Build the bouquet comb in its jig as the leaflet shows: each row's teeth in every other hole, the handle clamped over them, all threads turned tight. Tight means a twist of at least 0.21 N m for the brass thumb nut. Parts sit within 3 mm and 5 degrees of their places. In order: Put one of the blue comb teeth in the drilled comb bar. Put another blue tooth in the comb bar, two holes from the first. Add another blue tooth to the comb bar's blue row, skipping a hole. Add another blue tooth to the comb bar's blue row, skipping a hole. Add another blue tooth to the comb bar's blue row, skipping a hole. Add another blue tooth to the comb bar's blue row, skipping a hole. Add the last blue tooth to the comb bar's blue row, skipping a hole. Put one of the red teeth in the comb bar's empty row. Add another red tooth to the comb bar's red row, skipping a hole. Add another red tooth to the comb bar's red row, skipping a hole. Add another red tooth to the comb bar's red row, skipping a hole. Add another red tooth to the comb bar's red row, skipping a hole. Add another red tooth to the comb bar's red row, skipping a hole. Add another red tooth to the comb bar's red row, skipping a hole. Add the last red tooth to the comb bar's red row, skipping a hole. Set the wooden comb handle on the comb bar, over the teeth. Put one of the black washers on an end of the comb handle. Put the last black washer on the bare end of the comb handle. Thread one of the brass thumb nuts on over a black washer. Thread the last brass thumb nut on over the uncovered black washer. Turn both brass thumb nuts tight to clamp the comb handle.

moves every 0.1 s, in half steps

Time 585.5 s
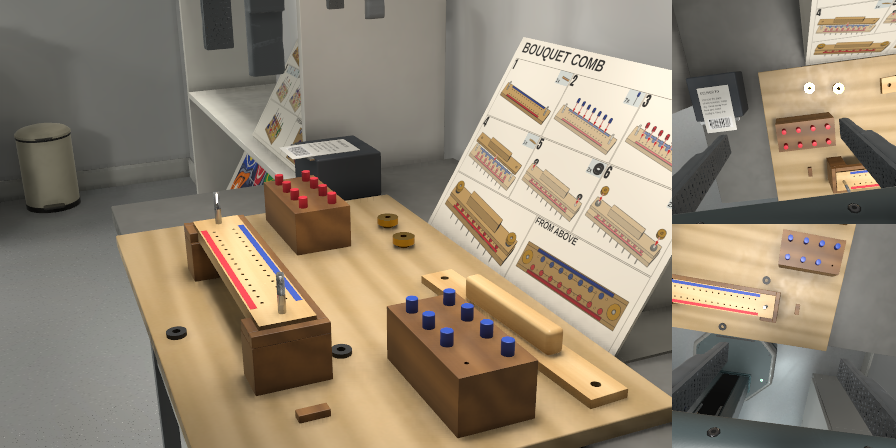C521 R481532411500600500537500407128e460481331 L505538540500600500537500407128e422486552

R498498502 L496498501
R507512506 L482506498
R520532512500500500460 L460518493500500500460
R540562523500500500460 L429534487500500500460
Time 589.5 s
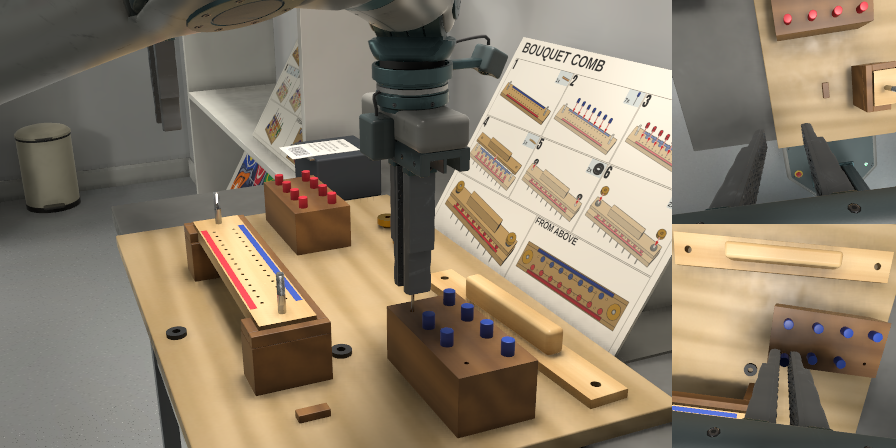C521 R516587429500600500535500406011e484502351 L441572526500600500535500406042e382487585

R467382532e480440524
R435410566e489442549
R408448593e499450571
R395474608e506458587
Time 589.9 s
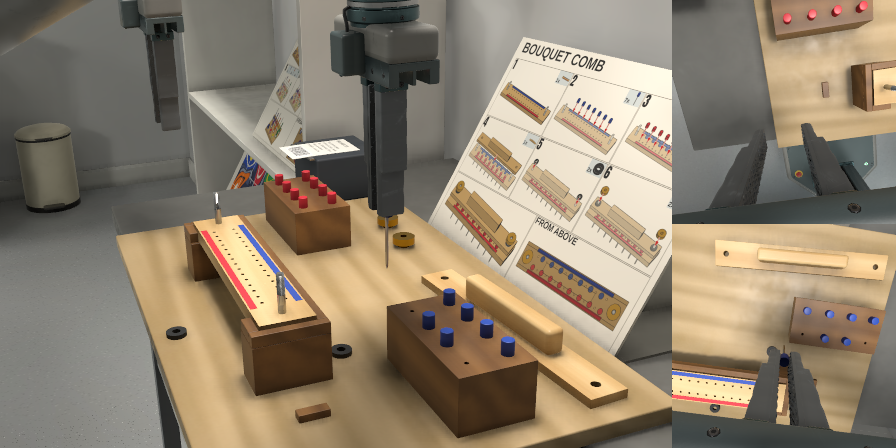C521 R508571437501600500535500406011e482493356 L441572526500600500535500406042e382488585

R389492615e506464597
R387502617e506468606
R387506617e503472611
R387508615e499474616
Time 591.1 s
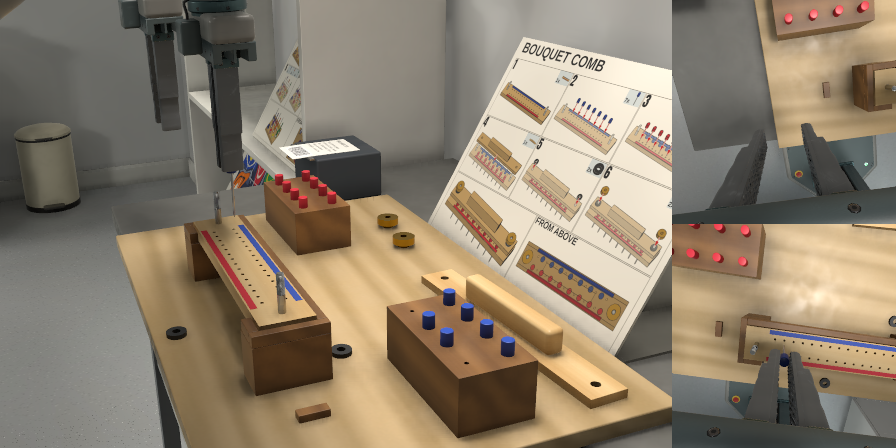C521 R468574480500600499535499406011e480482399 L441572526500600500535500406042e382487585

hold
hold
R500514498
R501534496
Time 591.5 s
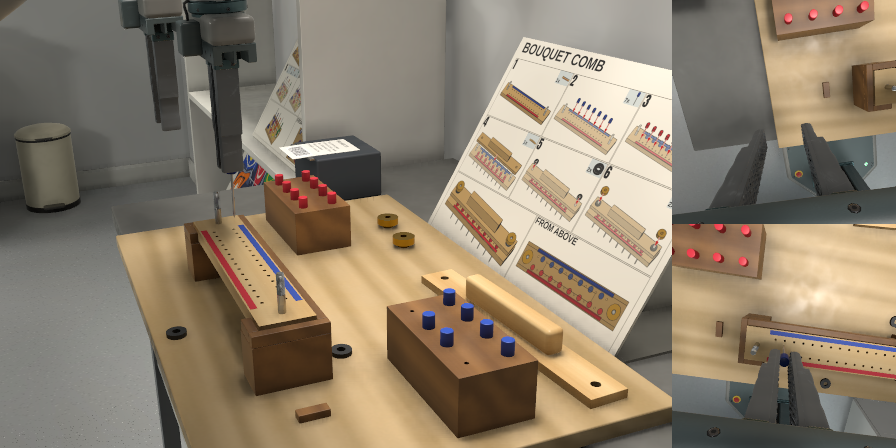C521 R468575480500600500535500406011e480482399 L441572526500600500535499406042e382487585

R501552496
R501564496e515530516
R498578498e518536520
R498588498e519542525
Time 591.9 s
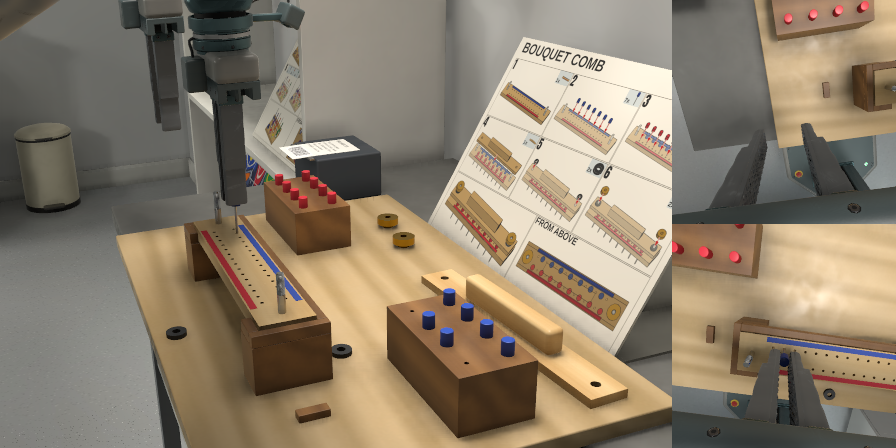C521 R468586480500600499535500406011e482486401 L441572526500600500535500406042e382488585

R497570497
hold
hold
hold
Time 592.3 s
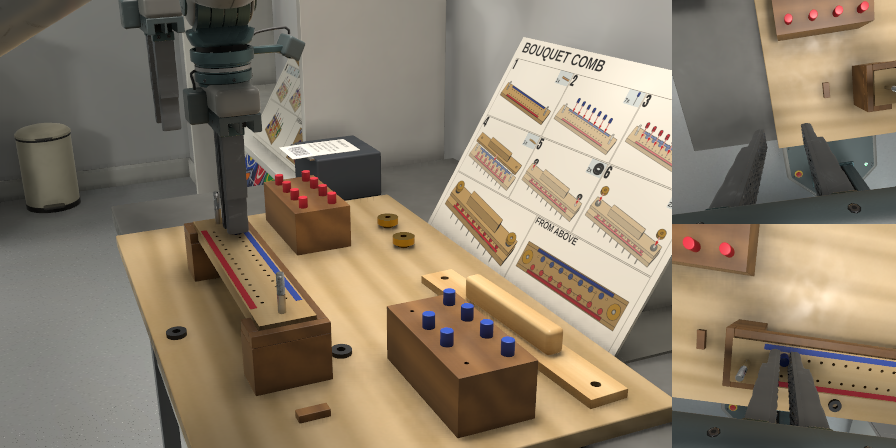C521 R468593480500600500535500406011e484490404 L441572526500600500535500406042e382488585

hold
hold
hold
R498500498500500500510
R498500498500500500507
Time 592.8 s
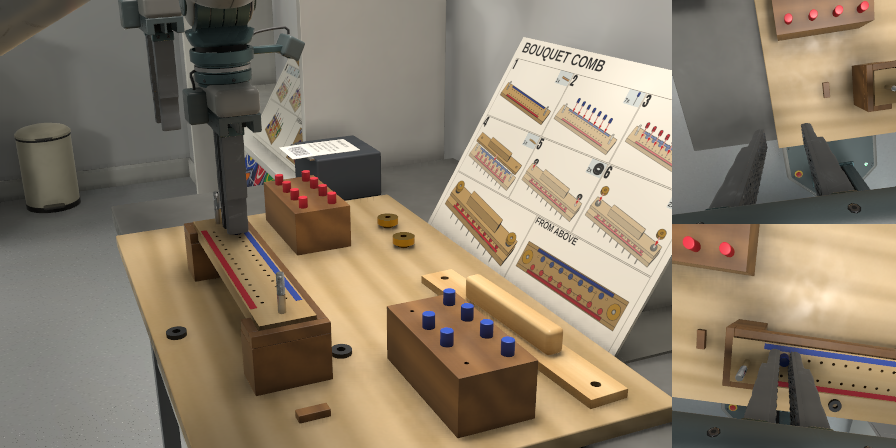C521 R468593480500600500535500406021e484490404 L441572526500600500535499406042e382488585

hold
hold
R498494498
R501470496
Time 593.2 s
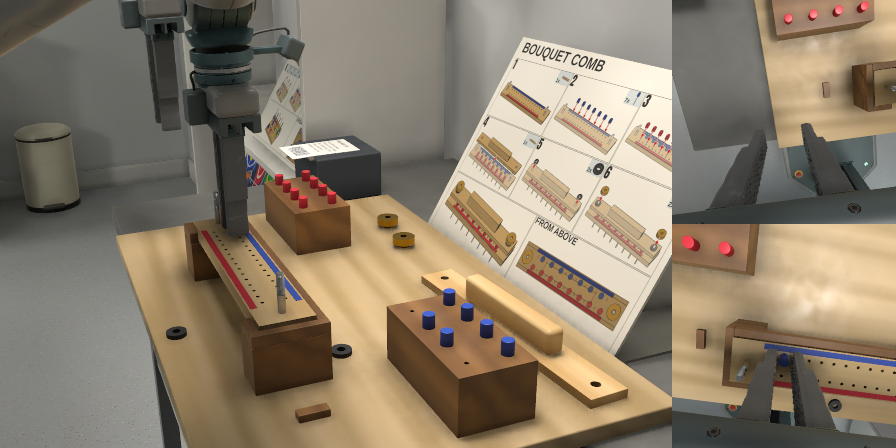C521 R468593480500600499535500406018e484490404 L441572526500600500535499406042e382488585

R506446489
R534440458
R562450423e505490403
R588468394e510506377
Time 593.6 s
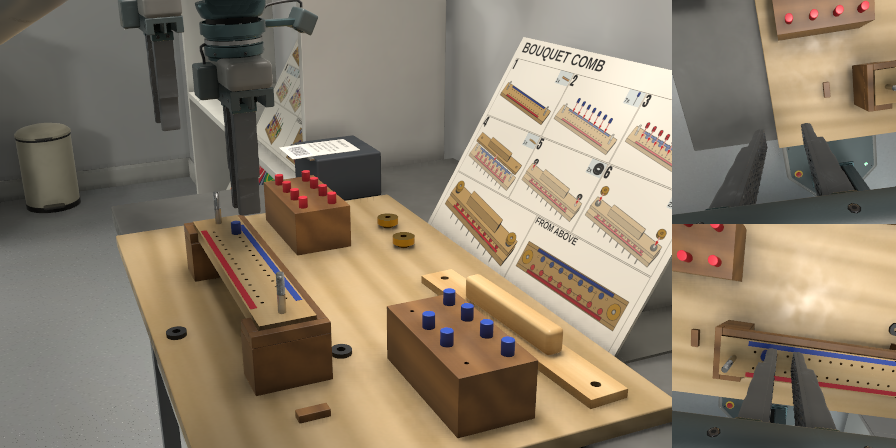C521 R474584473500600500535500406018e483488396 L441572526501600500535499406042e382488585

R600482380e510516369
R600494376e509528371
R602500377e506534378
R602506377e501538382
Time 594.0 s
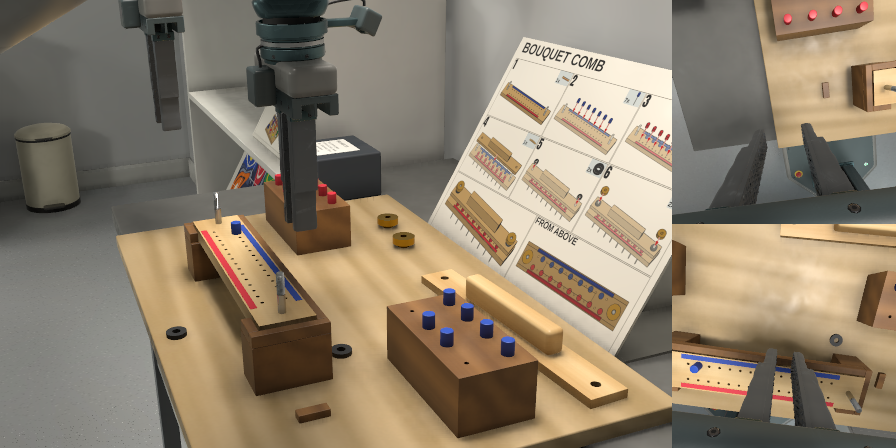C521 R491583453500600500535500406018e485491374 L441572526500600500535499406042e382488585

R602510377e497540389
R600512376e494542396
R602516377e490542404
R600520376e490544414
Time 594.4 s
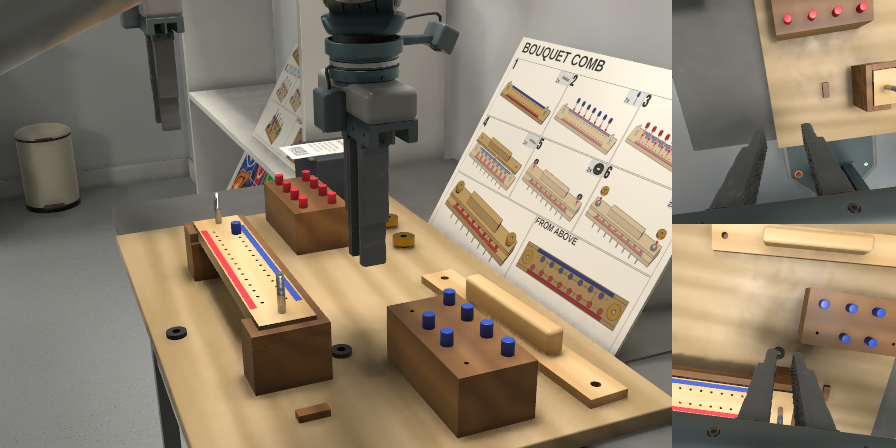C521 R507585434500600500535500406018e484497356 L441572526500600500535500406042e382488585

R594528385e491544427
R567542416e498540453
R537554453 L498498500
R512546482
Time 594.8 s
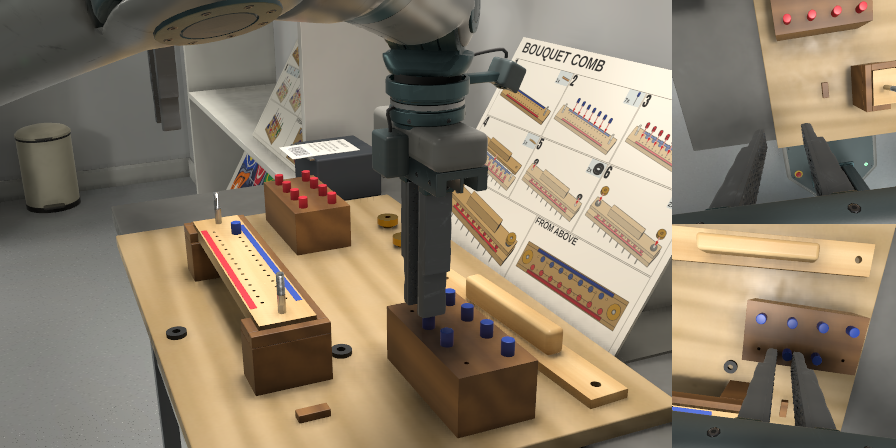C521 R518592421499600500535500406018e483504346 L441572526500600500535500406042e382488585

hold
hold
R498500500
hold
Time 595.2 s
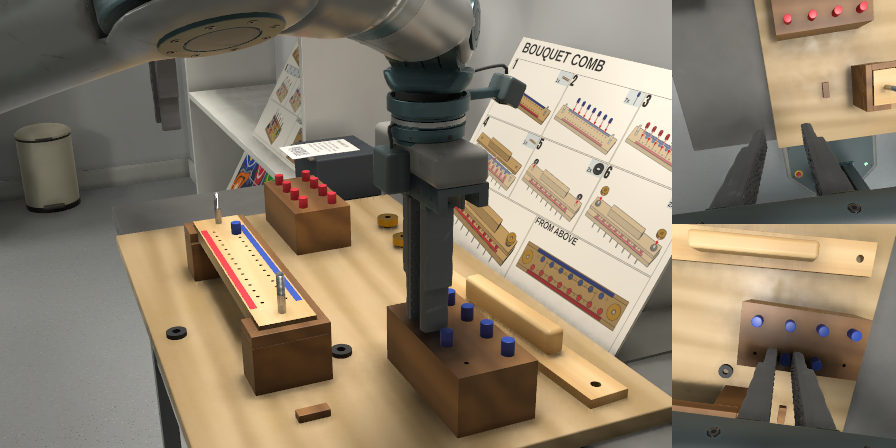C521 R518595421500600500535500406018e483506346 L441572526500600500535500406042e382487585

hold
R500500500
R502502498500500500482
hold
hold
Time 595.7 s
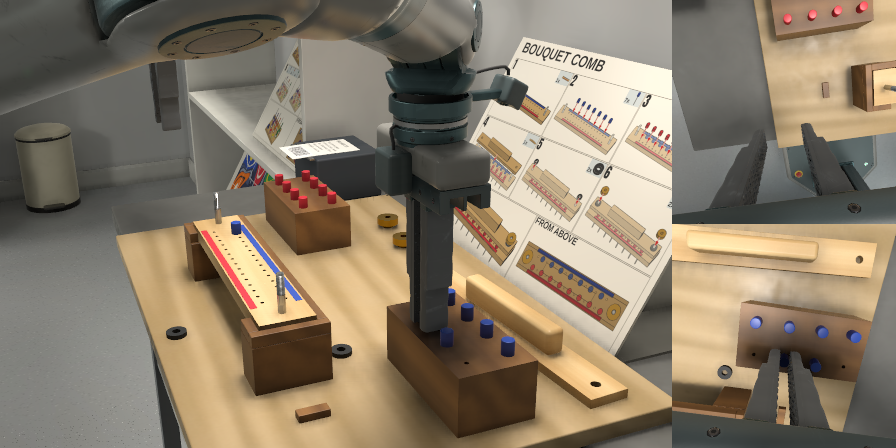C521 R519595421500600500535500406011e483506346 L441572526500600500535500406042e382487585

hold
R498494500
R498470500
R498438500
R498396500e482456500
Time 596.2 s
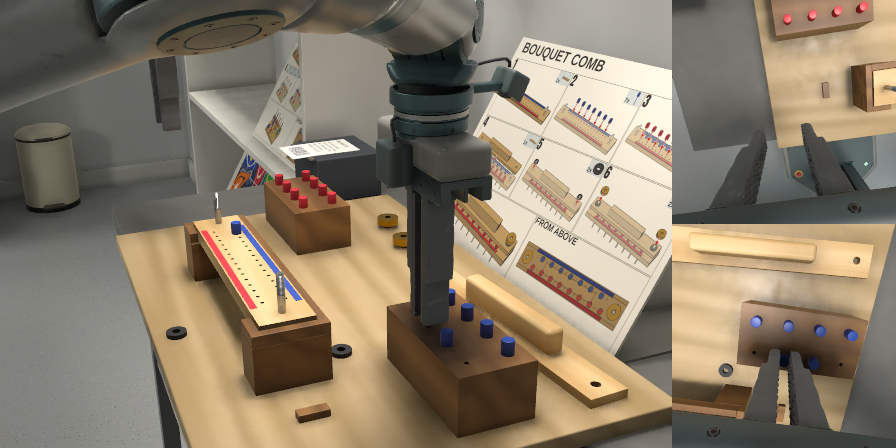C521 R519592420500600500535500406011e483505345 L442572526500600500535500406042e382488585

R492370507e478444506
R466382534e484440525
R434412570e494444548
R407450599e502450568
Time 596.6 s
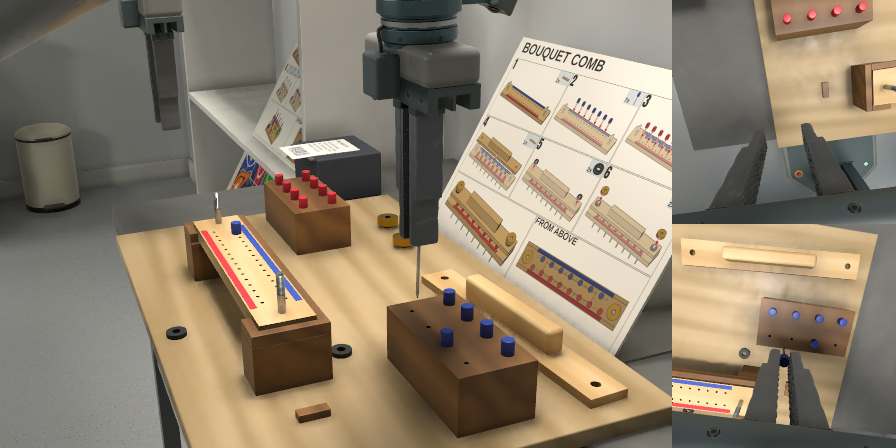C521 R515573425500600500535500406011e480495348 L441572526500600500535500406042e382487585

R392476612e507454581
R387492617e509460590
R386498619e509464598
R386504619e507468608
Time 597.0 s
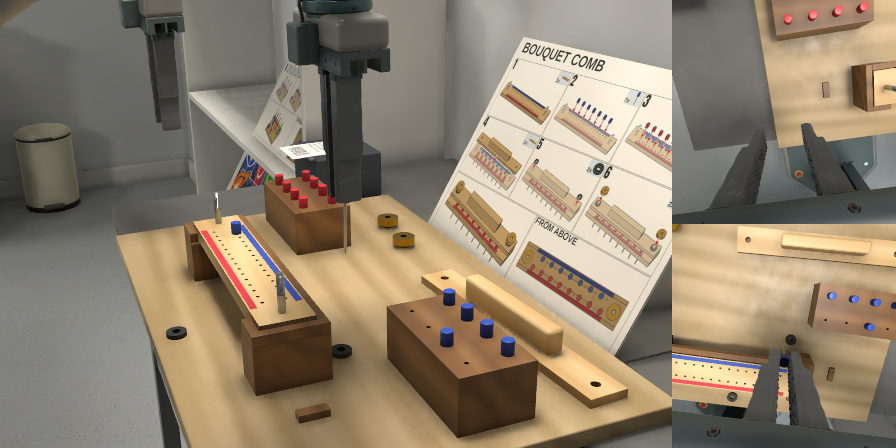C521 R498571443501600499535499406011e481488362 L441572526500600500535500406042e382487585

R386508619e504470615
R386512619e500472621
R390512613e496476622
R403512598e495482609
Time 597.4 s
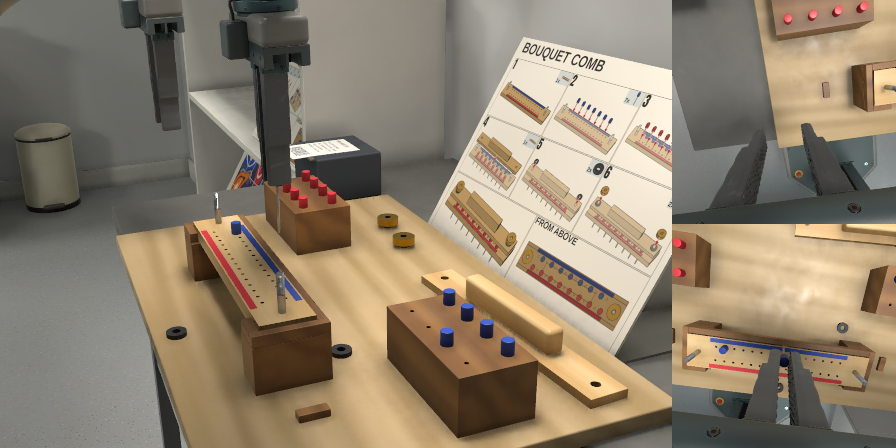C521 R480572462501600499535499406011e480482381 L441572526500600500535500406042e382488585

R422510575
R451506547
hold
hold
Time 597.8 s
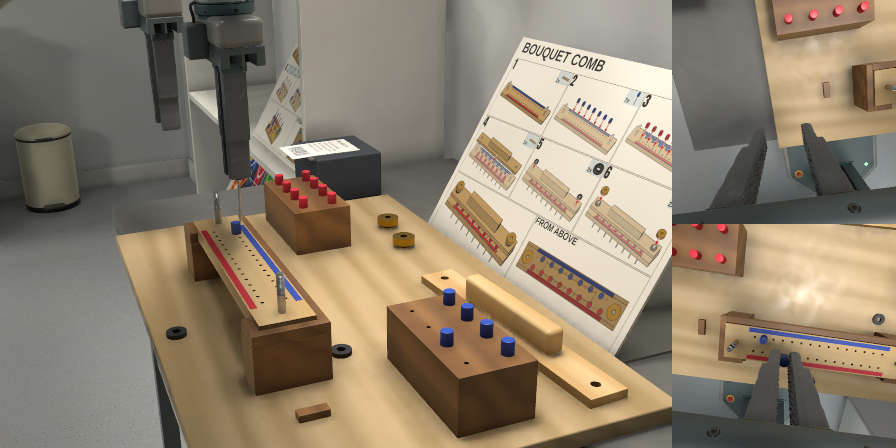C521 R470574473500600499535499406011e479480392 L441572526500600500535499406042e382487585

hold
hold
hold
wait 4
R503508497
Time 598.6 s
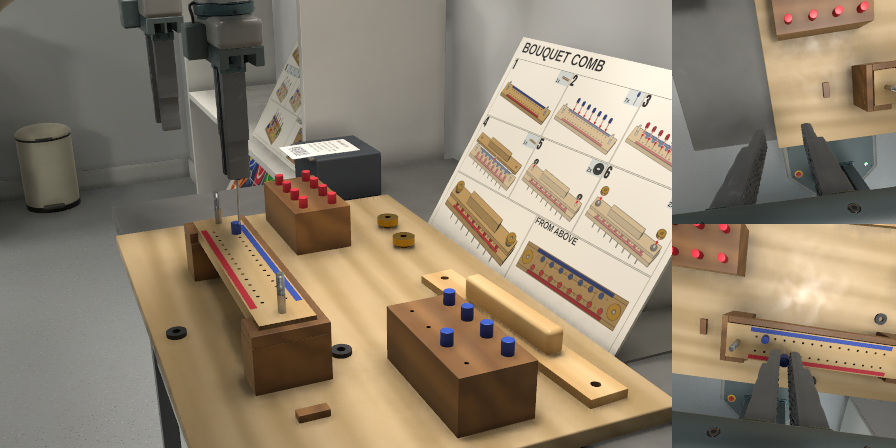C521 R470574473500600500535500406011e479480392 L441572526500600500535500406042e382487585

R505516497
R505524497
R503528497
R500540498
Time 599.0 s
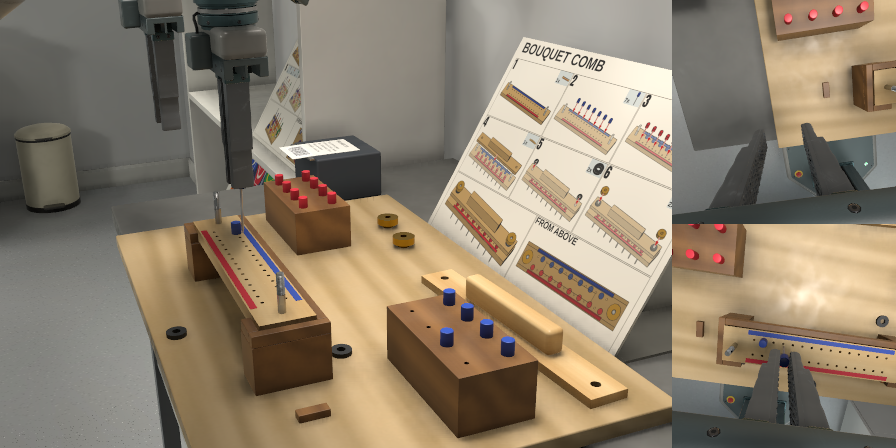C521 R471577473500600499535500406011e481482393 L441572526500600500535500406042e382487585

R497554497e513524515
R497576497e518534520
R495588497e521540525
R495570497
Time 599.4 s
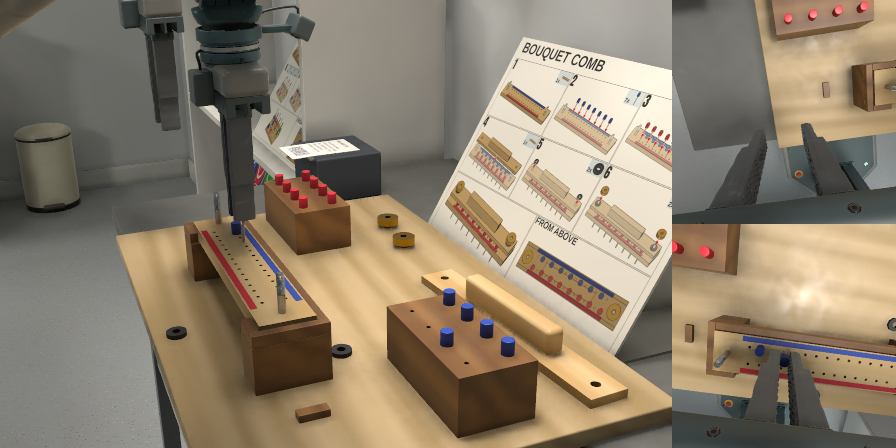C521 R471588472500600499535499406011e483487395 L441572526500600500535500406042e382488585

hold
hold
R498502498
hold
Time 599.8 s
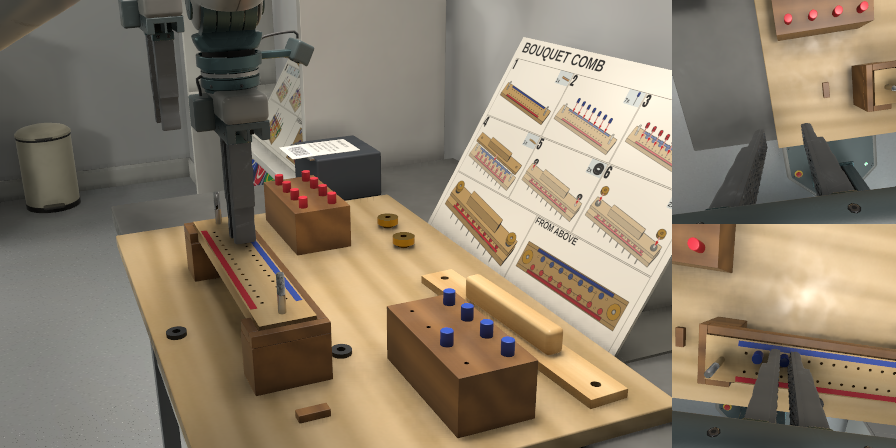C521 R470593472500600500535500406011e484489397 L441572526500600500535500406042e382487585

hold
R498500498500500500510
R498500498500500500507
R498500498
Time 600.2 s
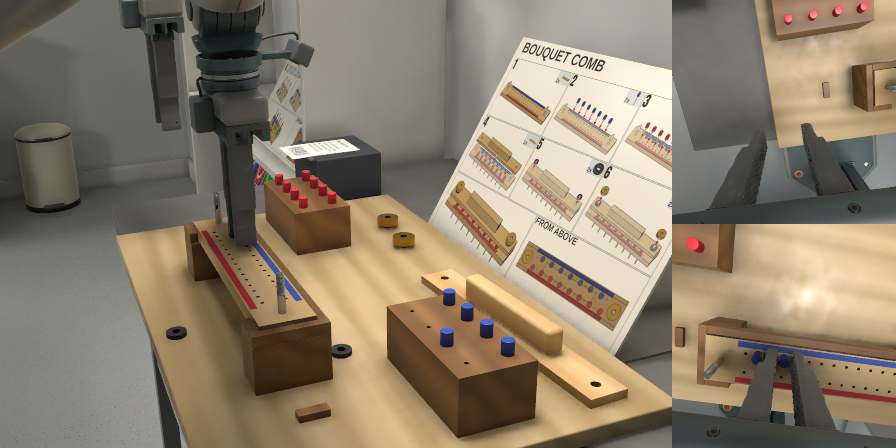C521 R470593472500600500535500406018e484489397 L441572526500600500535500406042e382488585

hold
R498482498
R501452496
R525430481
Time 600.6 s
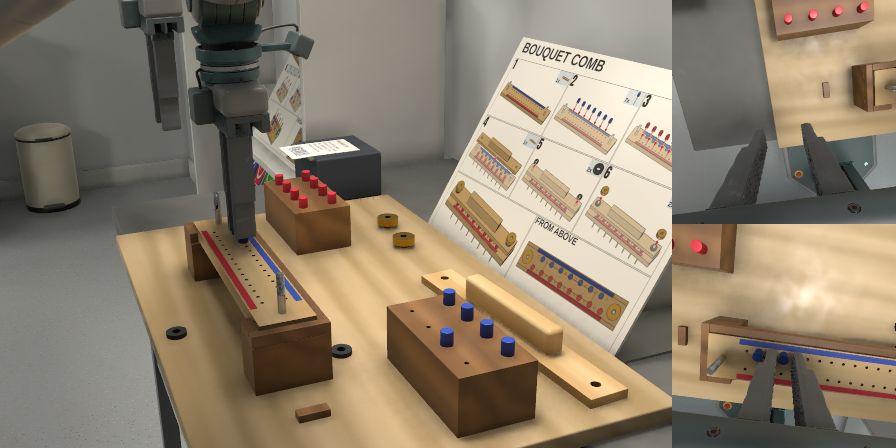C521 R471589472500600500535500406018e484488396 L441572526500600500535499406042e382488585

R561424454e494482425
R596440425e501500400
R621460405e507516391
R631482397e511532394
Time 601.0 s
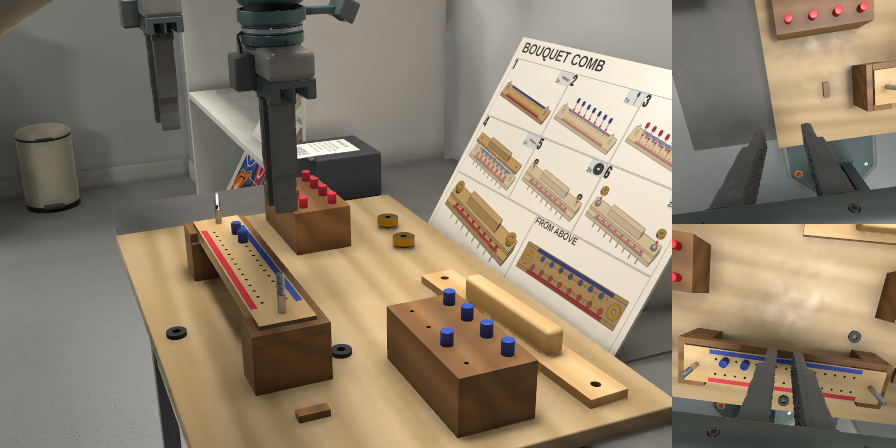C521 R486580461500600500535500406018e483487382 L441572526500600500535499406042e382488585

R635496396e511540402
R637506397e511546412
R635514396e510548424
R633526398e510552435
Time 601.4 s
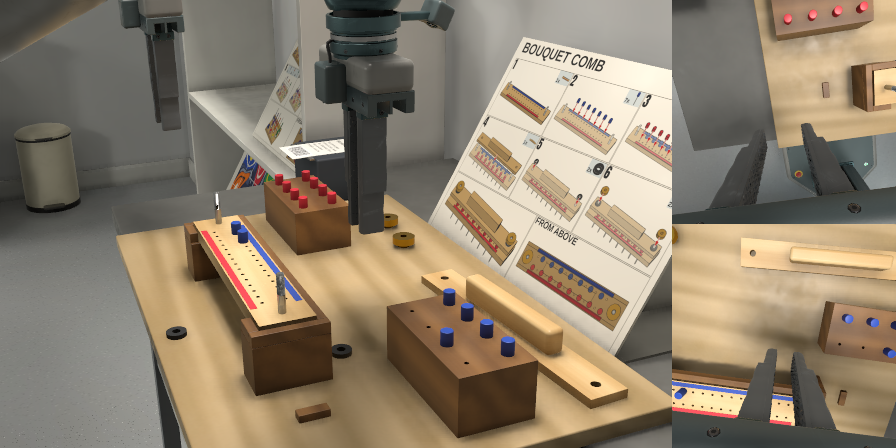C521 R508581445499600500535500406018e485493366 L441572526500600500535499406042e382487585

R630542401e511556447
R606558419e514556464
R567572447e516550483
R530566474
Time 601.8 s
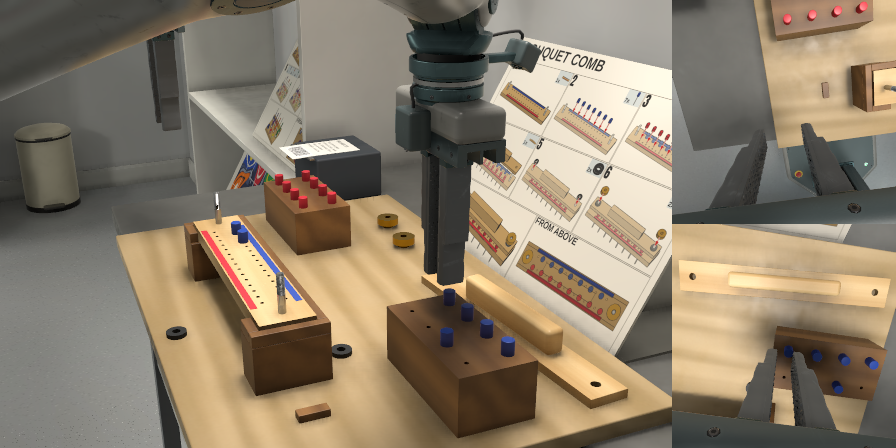C521 R524591433499600500535500406018e487502359 L441572526500600500535500406042e382488585

R508544491
hold
hold
hold
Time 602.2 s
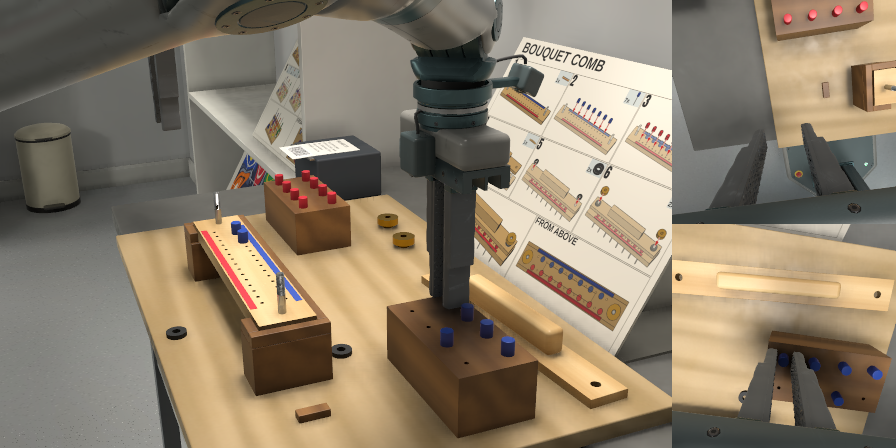C521 R525595432500600500535500406018e488505359 L441572526500600500535500406042e382487585

hold
hold
hold
R498498502
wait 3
R498498500500500500482
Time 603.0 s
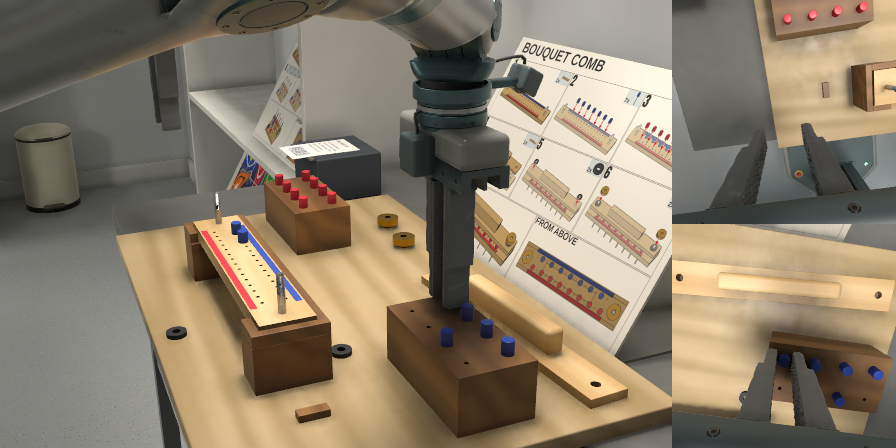C521 R525595433500600500535500406018e488505359 L441572526500600500535500406042e382487585

hold
hold
hold
R498492500
R498466500
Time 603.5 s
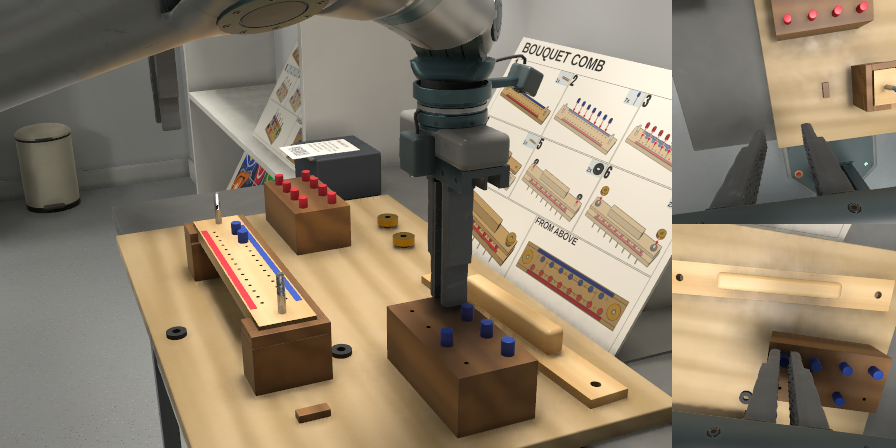C521 R525594433500600500535500406011e488505359 L441572526500600500535500406042e382487585

R498430500
R498386500e481452502
R491360504e474438505
R458372526e474436515
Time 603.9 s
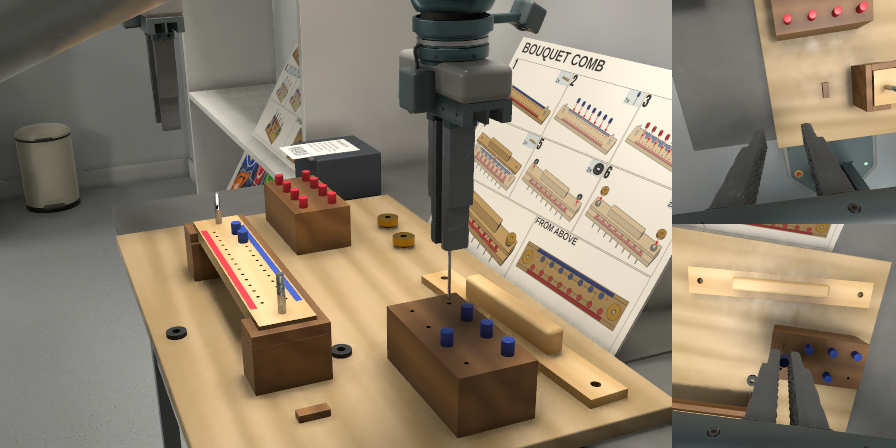C521 R524577433500600500535500406011e485498358 L441572526500600500535500406042e382487585

R415406551e478442526
R380452574e485450540
R363482587e491456551
R353502591e495462562
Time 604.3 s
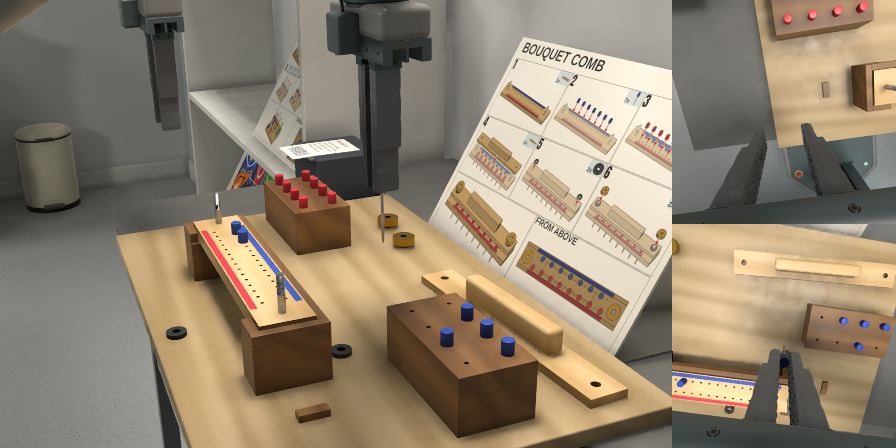C521 R506569445501600499535499406011e482489363 L441572526500600500535500406042e382487585

R351512593e495466572
R351516591e494468583
R354518589e493470591
R373518577e494476587
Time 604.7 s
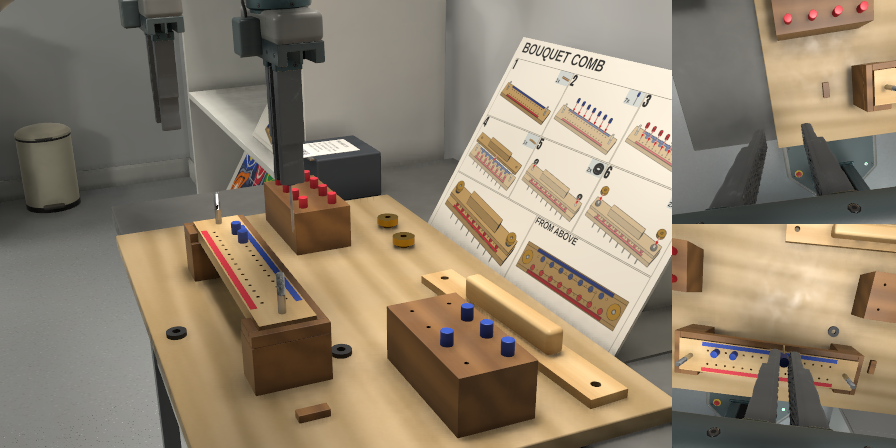C521 R483571459501600499535499406011e480482376 L441572526500600500535500406042e382488585

R397518562e495482572
R434512539
hold
hold
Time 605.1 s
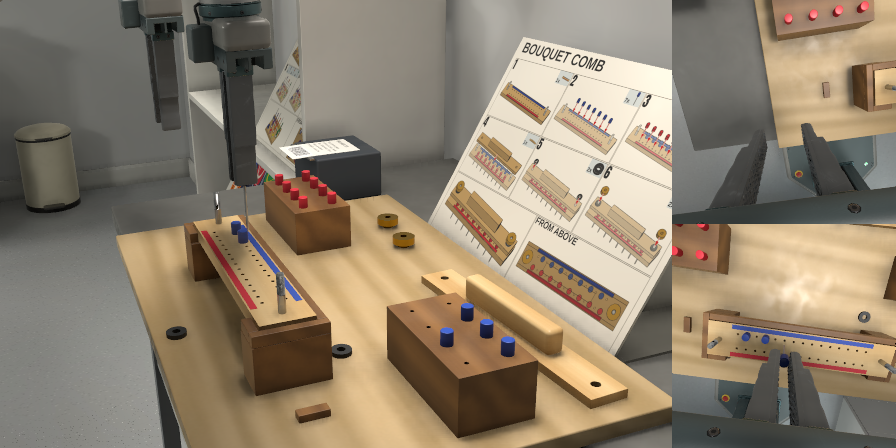C521 R473573466500600499535499406011e479480385 L441572526500600500535499406042e382487585

hold
hold
hold
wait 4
R501516494
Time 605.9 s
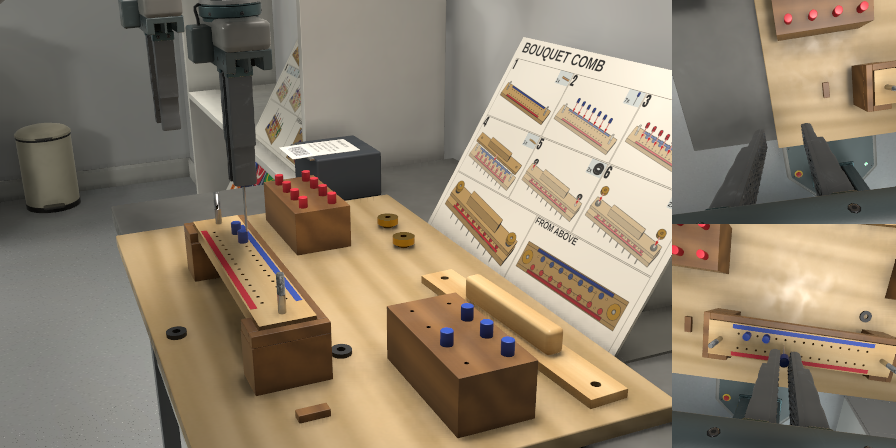C521 R473574466500600500535500406011e479480385 L441572526500600500535500406042e382488585

R503534495
R503552495
R501562496
R499578496e522536519
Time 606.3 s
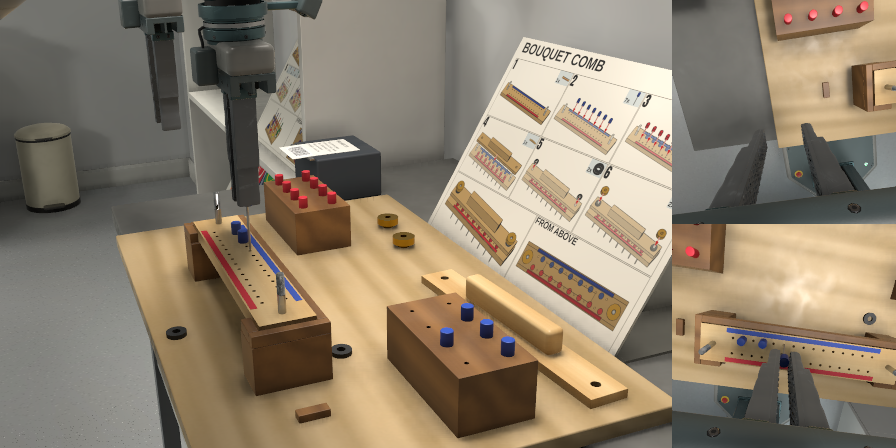C521 R473581465500600499535499406011e481483386 L441572526500600500535500406042e382488585

R497588497e524540524
R498570498e518532520
hold
R498514498
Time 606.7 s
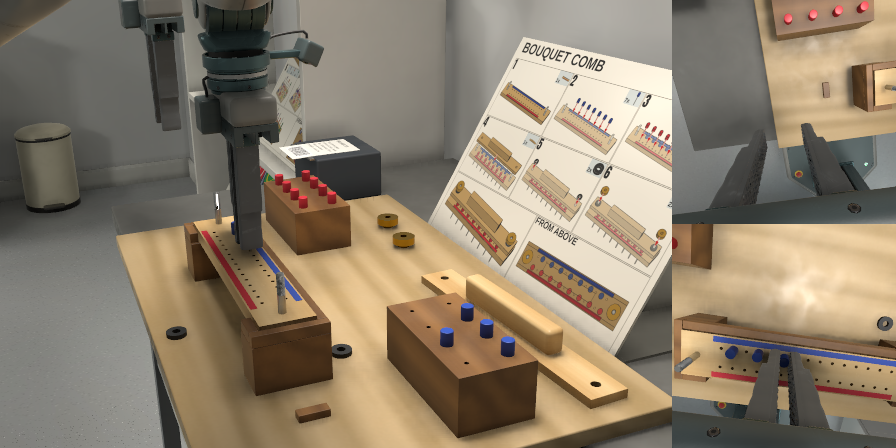C521 R473592465500600499535499406011e484488389 L441572526500600500535500406042e382488585

hold
hold
hold
R498498498500500500510
